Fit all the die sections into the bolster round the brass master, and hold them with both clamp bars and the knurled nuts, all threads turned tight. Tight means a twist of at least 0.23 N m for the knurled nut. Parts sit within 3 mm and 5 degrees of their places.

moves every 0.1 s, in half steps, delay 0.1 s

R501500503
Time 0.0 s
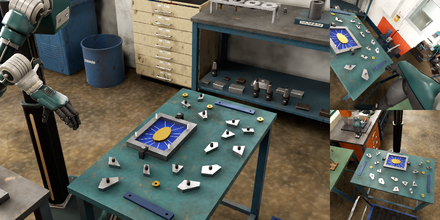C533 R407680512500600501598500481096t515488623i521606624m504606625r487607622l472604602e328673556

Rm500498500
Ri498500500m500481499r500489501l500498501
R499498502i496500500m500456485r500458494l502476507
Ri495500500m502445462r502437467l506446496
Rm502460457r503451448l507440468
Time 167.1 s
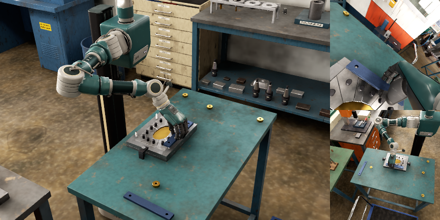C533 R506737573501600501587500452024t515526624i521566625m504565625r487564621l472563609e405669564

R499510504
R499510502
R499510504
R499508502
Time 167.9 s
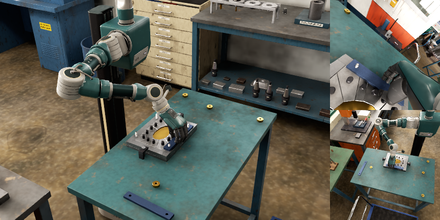C533 R505742573501600502588500452024t515526624i521566625m504565625r487564621l472563609e405671564

hold
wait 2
R499500504t500516496i500491497m500495498r500498500
R499498504t500499500i500499500m500499500r500499500
R499488504i500501500m500501500r500501500l500501500
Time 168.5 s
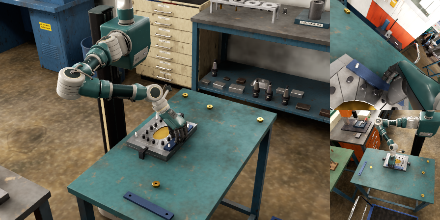C533 R505742573501600502588500452025t515526624i521566625m503566625r487564621l472563609e405671564

R499474502t500499500i500502500m500502500r500502500l500502500
R497458497500504500500t500499500i500502500m500502500r500503500l500503500
R493450483500512500500t500495500i500505500m500505500r500506500l500509500
R483456453500528500500t500494500i500506500m500507500r500508500l500511500
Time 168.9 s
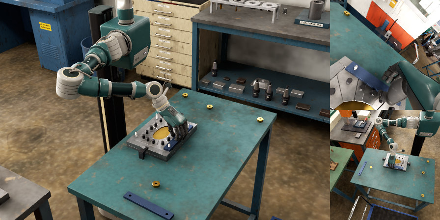C533 R505737573501600502587500452028t515524624i521568625m503567625r487566621l472565609e403671565

R472472424499542502500t500496500l501510500
R462486404499554502500r501504500
R461494395499560502500m501501500
R459498390499564502500
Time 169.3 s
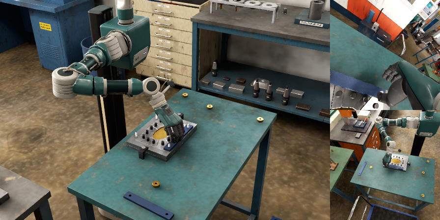C533 R501731559501600501571500430040t514519624i521574625m503574626r487574621l473576610e399672566

R459498390497564501500
R459500390497564501500
R461500390497562501500
R461498390499562502500
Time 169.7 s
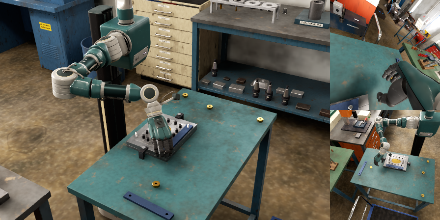C533 R492731535501600501533500406040t514519624i521574625m504574626r488575621l473577610e400672566

R461498390499564504500
R461498390497564503500
R461500390497562501500e560484486
R461512395497560501500
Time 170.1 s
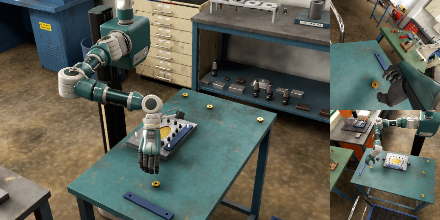C533 R485731512501600501489501401040t514519624i521574625m504574626r488575621l473577610e407670563

R465522402497556501500
R472540424497544501500
R481548446496530501500
R489548473497516501500
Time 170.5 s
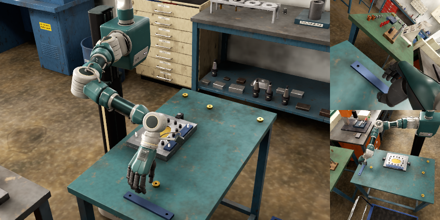C533 R478736491500600500452501412040t514519624i521574625m504574626r488575621l473577610e421669561

R494540492497508501500
R497522501
hold
hold
